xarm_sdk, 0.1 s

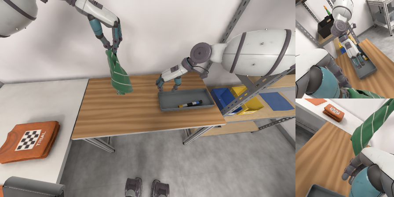R 598 -57 954, 0 0 -100, -8 100 0, 48, tips 21 23 153, 30 92 154, 6 92 154. L 601 216 1188, 1 0 -100, -25 97 0, 0, tips 20 -48 154, 30 -65 155, 6 -57 153. Camera 187 9 1432, 57 7 -82, 13 -99 0
right.set_servo_cartesian([597.9, -57.2, 953.7, -180.0, -0.1, -175.3])
right.set_gripper_position(344)
right.move_thumb(21.4, 23.4, 153.2)
right.move_index(29.8, 92.3, 154.3)
right.move_middle(5.5, 91.8, 154.4)
left.set_servo_cartesian([600.5, 216.0, 1187.5, -179.8, 0.6, -165.8])
left.set_gripper_position(0)
left.move_thumb(19.7, -48.2, 153.8)
left.move_index(30.4, -65.0, 155.3)
left.move_middle(5.6, -57.1, 153.1)

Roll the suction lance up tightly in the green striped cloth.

right.set_servo_cartesian([601.5, -60.6, 954.0, -180.3, 0.1, -168.7])
right.set_gripper_position(347)
right.move_thumb(21.4, 23.5, 153.2)
right.move_middle(5.8, 92.1, 154.1)
left.set_servo_cartesian([604.8, 219.5, 1204.1, -180.3, 0.1, -168.6])
left.move_thumb(23.5, -66.3, 147.2)
left.move_index(29.2, -52.0, 150.2)
left.move_middle(6.0, -55.0, 151.1)
